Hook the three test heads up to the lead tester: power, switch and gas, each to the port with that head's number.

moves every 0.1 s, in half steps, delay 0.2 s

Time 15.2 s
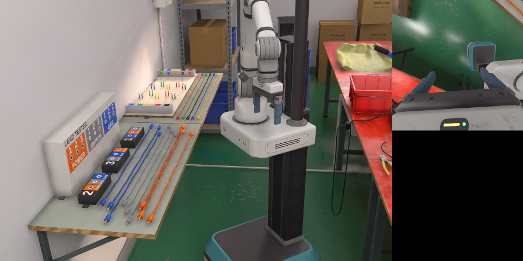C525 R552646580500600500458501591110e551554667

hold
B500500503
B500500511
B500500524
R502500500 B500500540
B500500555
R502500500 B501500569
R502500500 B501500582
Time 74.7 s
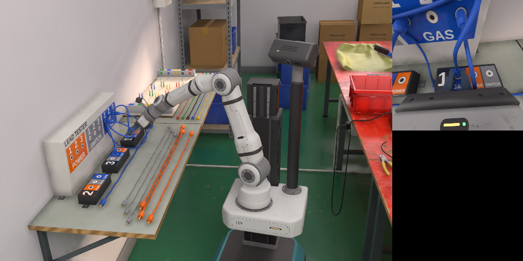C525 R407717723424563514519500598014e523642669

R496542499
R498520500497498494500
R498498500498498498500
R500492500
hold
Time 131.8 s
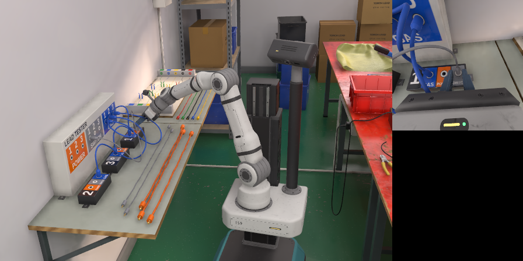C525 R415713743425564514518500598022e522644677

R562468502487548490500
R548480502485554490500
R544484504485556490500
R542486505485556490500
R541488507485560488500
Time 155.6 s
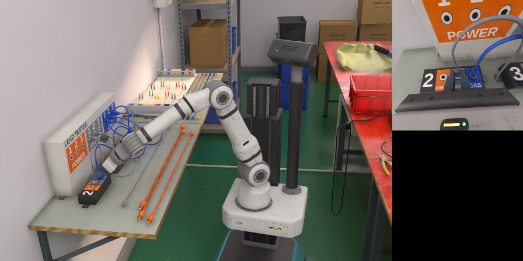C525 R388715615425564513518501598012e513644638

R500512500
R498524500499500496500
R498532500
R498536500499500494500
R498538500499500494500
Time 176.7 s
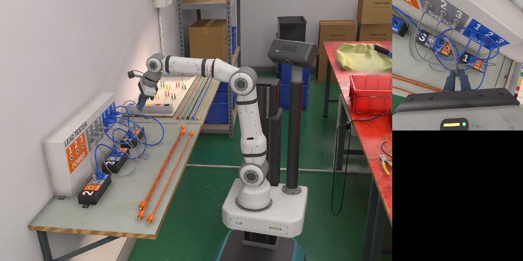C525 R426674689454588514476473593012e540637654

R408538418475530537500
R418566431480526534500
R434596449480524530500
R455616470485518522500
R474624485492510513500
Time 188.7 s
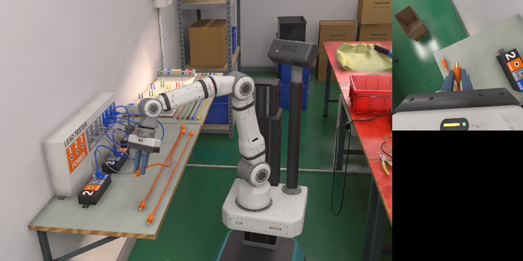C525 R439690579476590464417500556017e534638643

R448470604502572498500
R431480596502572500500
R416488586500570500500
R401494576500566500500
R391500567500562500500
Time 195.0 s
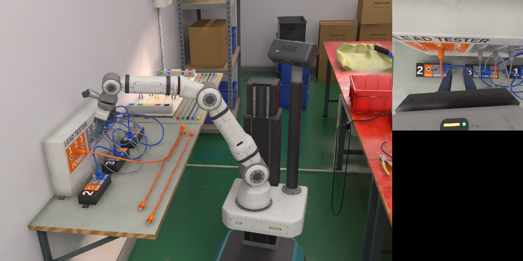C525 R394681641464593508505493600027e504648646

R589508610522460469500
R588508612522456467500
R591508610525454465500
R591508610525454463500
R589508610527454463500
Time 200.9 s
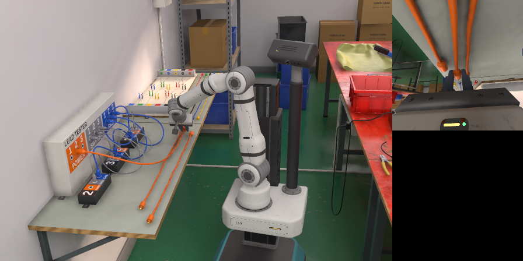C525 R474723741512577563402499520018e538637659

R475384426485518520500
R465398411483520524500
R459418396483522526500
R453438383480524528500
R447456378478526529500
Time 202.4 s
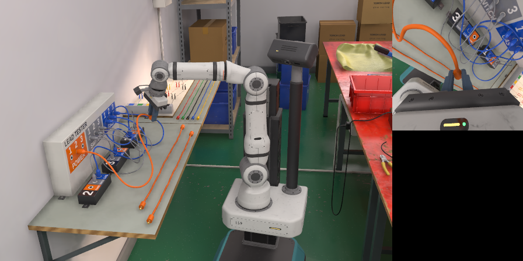C525 R444677664475594523447466578018e550636651

R415492394475530535500
R408496401476530533500
R401498407478528533500
R396502412478526533500
R392506416480524532500
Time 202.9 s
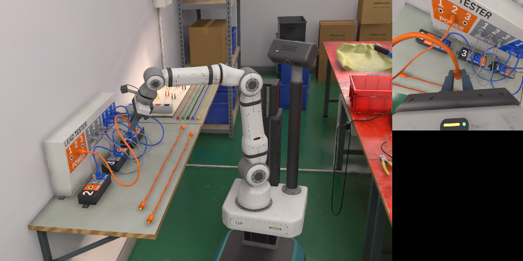C525 R424673634450586513482475595018e542637649

R392516417480524530500
R395534422482522528500
R406562431483520526500
R424592448485518522500
R446614465488512519500
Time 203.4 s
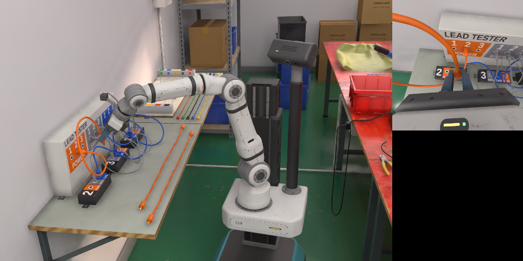C525 R398676613432573512508491599018e523640641

R468622484493506511500
R483610494
R492584499
R496552501500502500500
R500522502
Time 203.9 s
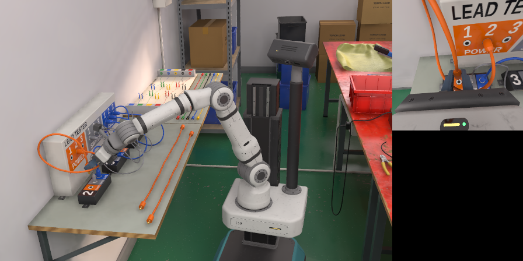C525 R386702605425565513518501598018e513645635

hold
hold
hold
hold
hold
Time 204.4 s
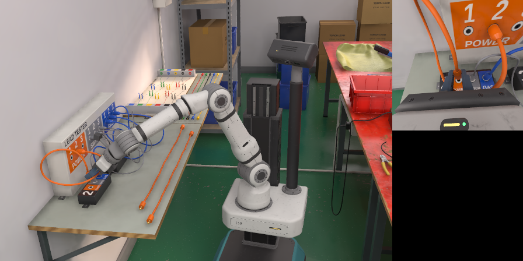C525 R385708605425565514519501598018e511646634

hold
hold
R500512500
R502524500
R500528500
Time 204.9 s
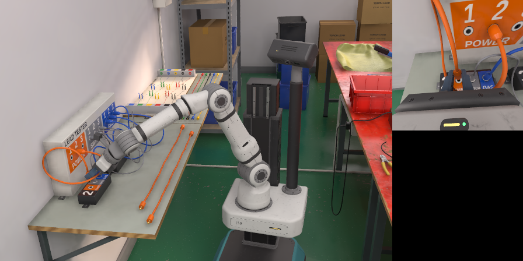C525 R385708605425565514519501598018e511646634

R500520500
R500514500
R500512500
R500512500
R500514500
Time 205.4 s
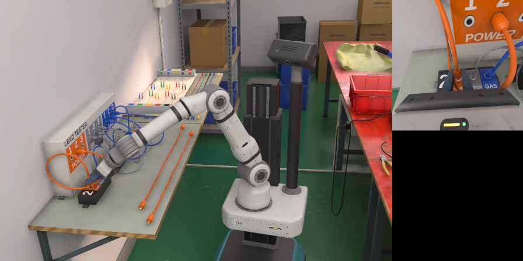C525 R385713605425565514519501598018e510647633

R500520500500500498500
R500528500
R498534500499500496500
R498540500499500494500
R498542500499500492500
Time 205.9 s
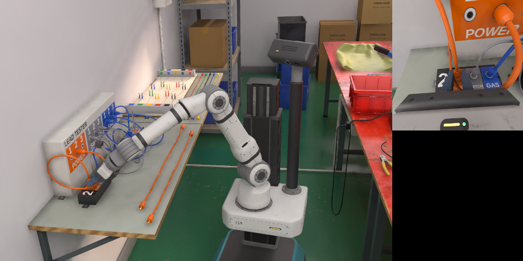C525 R385716605425564514519501598018e509647633

R498544500
R498546500501500490500
R498542500
R498520500501500494500
R500498500502500498500
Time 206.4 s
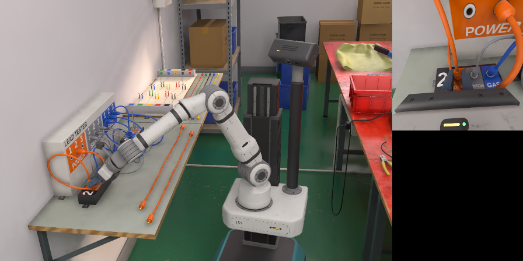C525 R385717605424564513518502598018e508647633

R500492500
hold
R500492500
hold
hold
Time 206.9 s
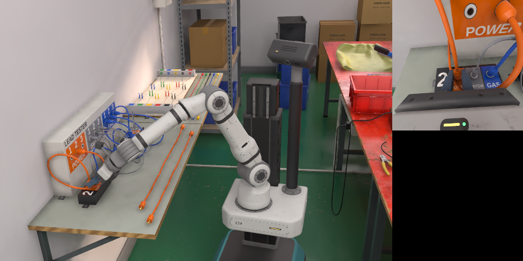C525 R385717605425565513518501598018e509647633

R500498500500500500500
hold
hold
hold
R500500500500500500500
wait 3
R500500500500500500510
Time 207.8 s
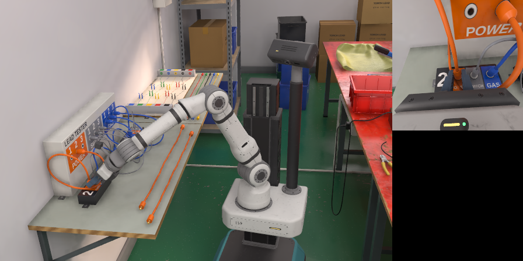C525 R385717605426566513518501598018e508647633

hold
hold
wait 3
R504496499
R521480497500500502500
R543462491502498502500
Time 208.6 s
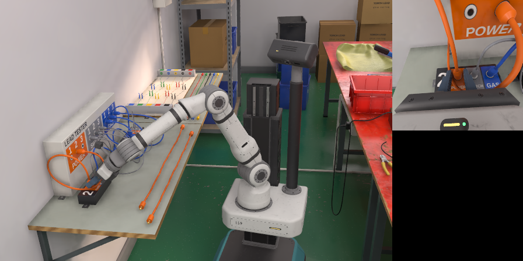C525 R385717605426565513518501598028e508647633

R571450483502486498500
R586450475505472493500
R584460476507456489500
R571474479510446485500
R561484482510440483500
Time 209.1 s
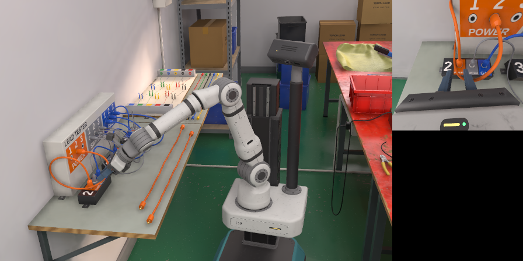C525 R398708602425566507509499600028e521642637

R555486481510438483500
R553486481512436483500
R555490479512432483500
R560490475512430481500
R560492475510428481500
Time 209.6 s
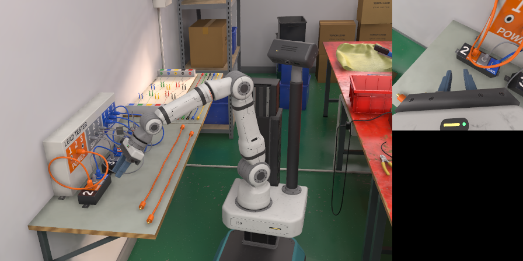C525 R415703596441577476453491588028e533638645

R562498474512428481500
R566506474512428481500
R564526476512432481500
R559552479510440483500
R542566483507456489500
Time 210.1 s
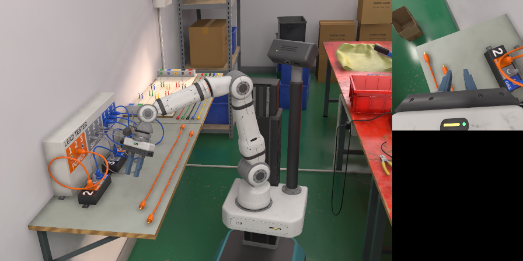C525 R432702590475587458410495543028e533638646

R523564491505478495500
R506546499
hold
hold
hold
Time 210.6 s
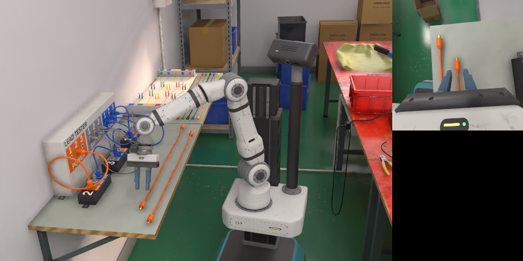C525 R439716587492590458402499518028e528639643

R500500500
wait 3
R498514488
R495532475500498498500
R496552469
R497560473498498500500
R500554486
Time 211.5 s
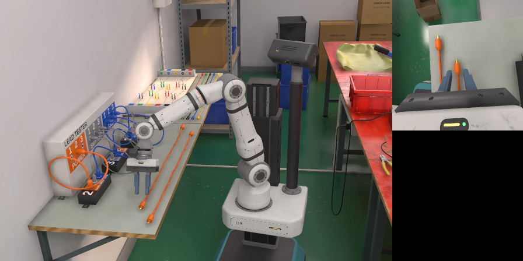C525 R438720584493591458402500518028e526640642

R501540496
R500520500
R500506500
hold
hold
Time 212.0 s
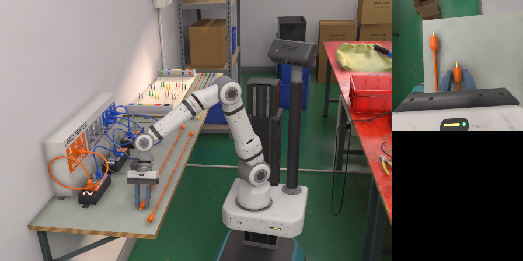C525 R438730581492590457402500517028e521641640

hold
R500506500502500500472
hold
hold
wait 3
R498504500500500500500
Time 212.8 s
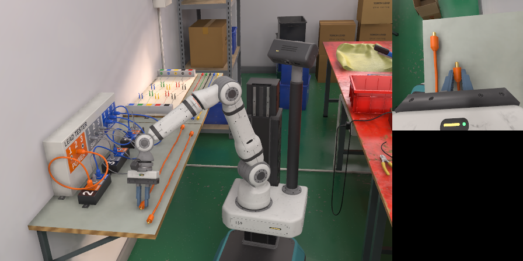C525 R438730581493590458402500517017e521641640

R498500500
R498488502498500500500
R499466504
R501436508500504500500
R504410513500512500500
R503390521500524500500
R500380528500538500500
R489384539500552500500
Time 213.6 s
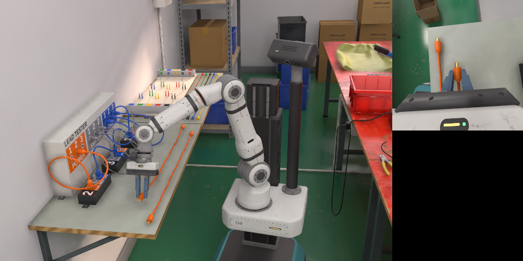C525 R438718583491590457402500521017e526640642

R475398553500560500500
R459420567500564500500
R448442574500566500500
R440462575500568500500
R436476574502568500500
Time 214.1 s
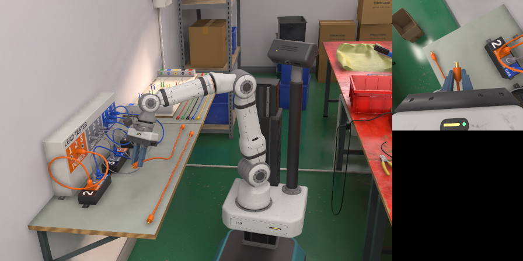C525 R434691594474590465421501561017e537637647

R432484576502568500500
R428486577502568500500
R425486581500568500500
R421488583500564500500
R415494584500558500500
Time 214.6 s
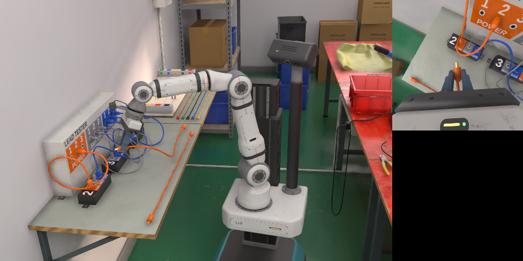C525 R418685614459590486469501595017e531638646

R409506581500550500500
R410524571502536500500
R420544556502518500500
R437552536
R455548518500500502500
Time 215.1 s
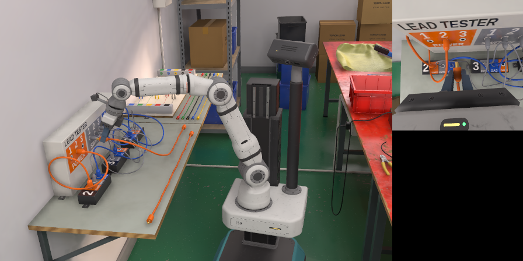C525 R396685634458590506516501599017e512644645

R475532507
R490516501
R498504500500500500500
hold
hold
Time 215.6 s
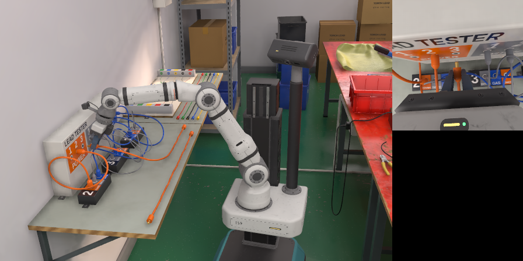C525 R386695639457590507518501598017e503648646

hold
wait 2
R492498501
R482498502
R477498503
R481498504
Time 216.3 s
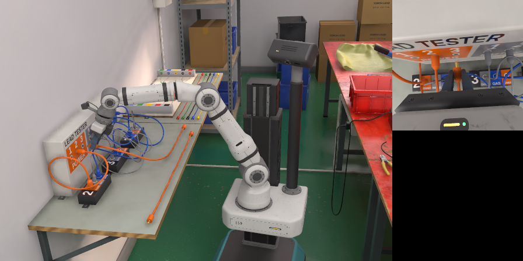C525 R385694639457590507518501598017e502648646

R485500504
R488500502
R488500502
R488498502500502502500
R483500504
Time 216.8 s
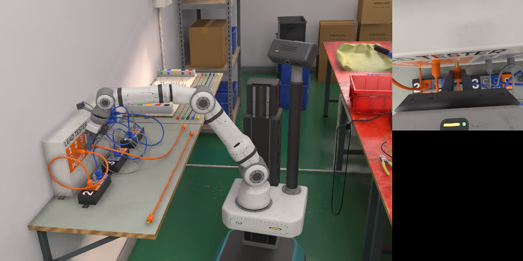C525 R380694640457590507518501598017e498651646

R481500504501500504500
R475500505
R475500505501500506500
R471500506
R475500505
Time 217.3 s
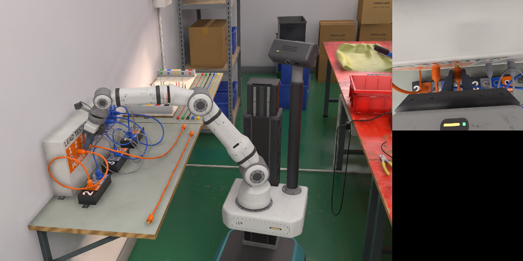C525 R378694641457590508519500598017e494653646

R475500505501500508500
R477500505
R492500503499500506500
R504498499500500502500
R508498499
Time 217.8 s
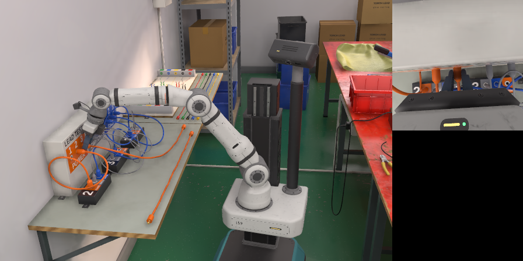C525 R377694641458590508519500598017e493654646

hold
hold
hold
hold
R502498500500500500500
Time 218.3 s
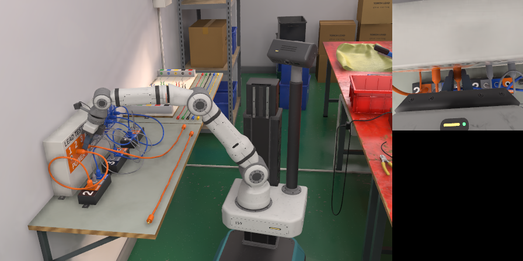C525 R377695641456590508519501598017e495653646

hold
hold
hold
R502498500500500500510
hold
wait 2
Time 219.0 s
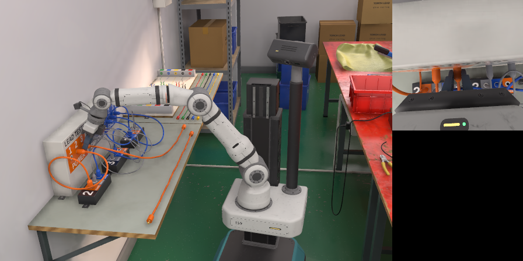C525 R377695641456590508519501598017e494653646

R506492499
R519472496500500498500
R538448505500498498500
R557432524503494494500
R576436552505488491500
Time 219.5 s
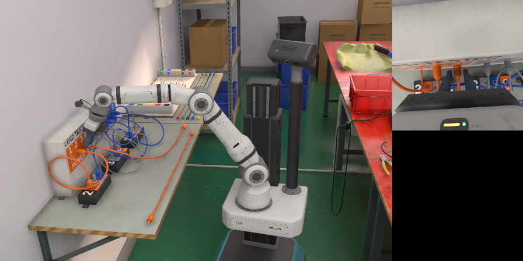C525 R380691640457590508518500598027e496652646

R586462582510480485500
R588490602513474479500
R589504610517468474500
R587508610520464470500
R588508612522460469500
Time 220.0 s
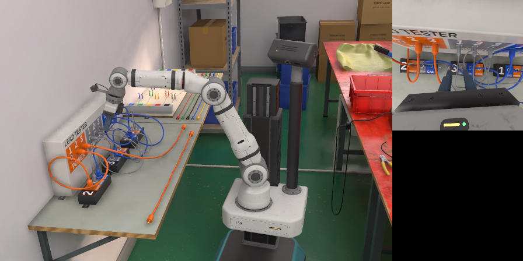C525 R400681658466594508502492600027e509645651

R586508614522458467500
R586510612525456465500
R586508612525454465500
R588508612525454463500
R586508614525454463500
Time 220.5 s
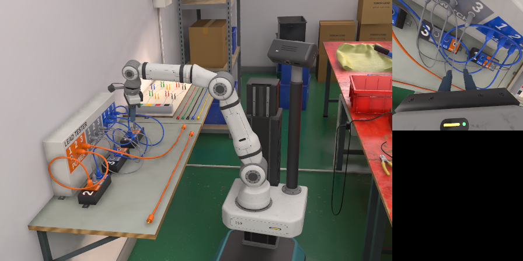C525 R422683687488597519462478590027e518642657

R586510614527452463500
R586512614527452463500
R588514612525454465500
R584520612524456467500
R584526612524458469500
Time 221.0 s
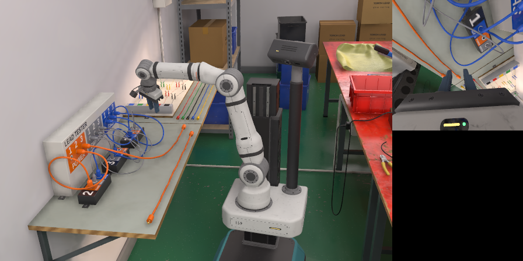C525 R444686715506592539423479561027e526640660

R581538607522462471500
R578556603520466472500
R567574589517470476500
R548594565514476482500
R529598538510482487500
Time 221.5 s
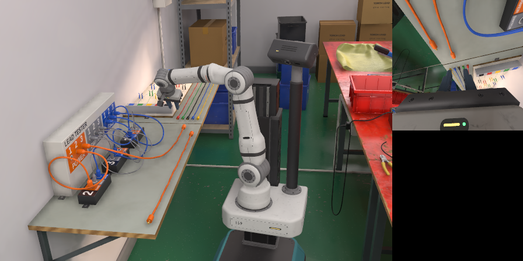C525 R465696742512581557405494529027e536638660

R512582516
R503556504502496498500
R498528500
hold
hold
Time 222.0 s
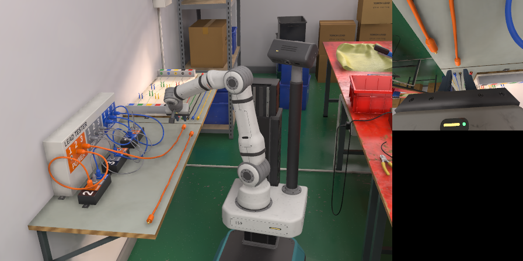C525 R471714749512577563402499519027e535638662

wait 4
R504510519
R505526537500498500500
R508548547500496500500
R507562541500494500500
R505558525
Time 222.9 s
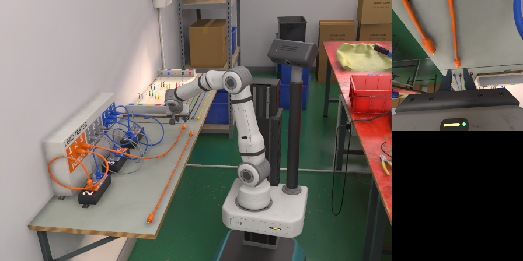C525 R471718753511577563402499518027e533639664

R501544510
R500522500
R500510500
hold
hold
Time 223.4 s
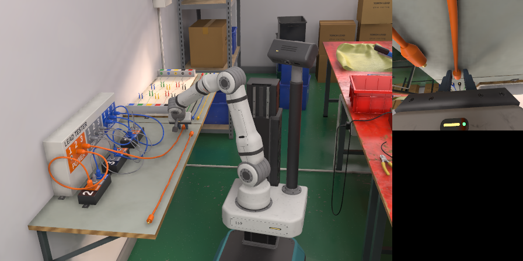C525 R472729759510576564401499516027e529640669

hold
R500504500498500500473
hold
hold
hold
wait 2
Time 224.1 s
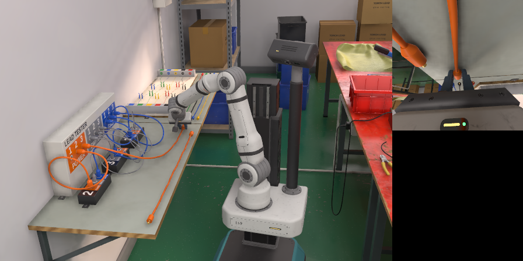C525 R472729758509577564401499516019e529640669

hold
R500498500500500500500
R500484498
R499462492
R496430485499504504500
R493400479495508509500
R488378468488516517500
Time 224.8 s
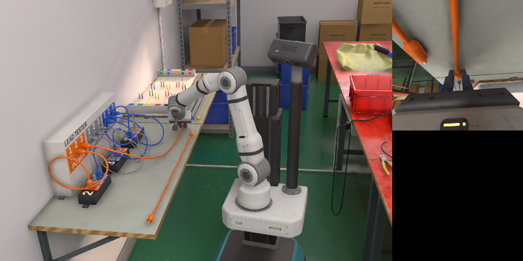C525 R472727758509577564401499516017e530640668

R482370455481524526500
R470376438476528533500
R460388422473532537500
R448408407471536541500
R441430396468540544500
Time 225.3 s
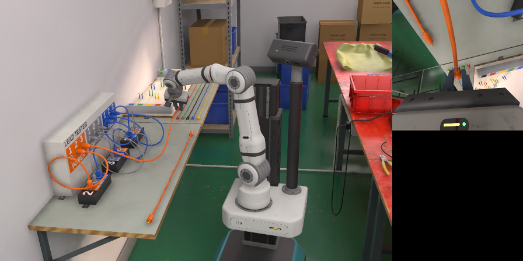C525 R468697748504585553406485532017e538637660

R438446389466542548500
R436458389464542548500
R431468394464542548500
R424474399463542550500
R417478407465544550500
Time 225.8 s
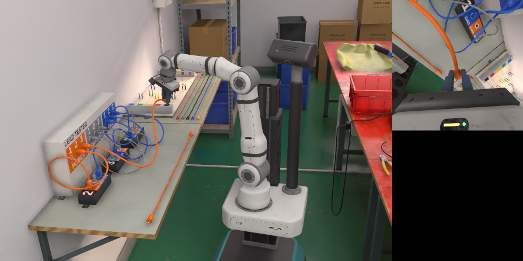C525 R453679722483594530433467566017e542637656

R408484414463544550500
R397492424466542548500
R390498433466540548500
R386516443468538546500
R390536449470536543500
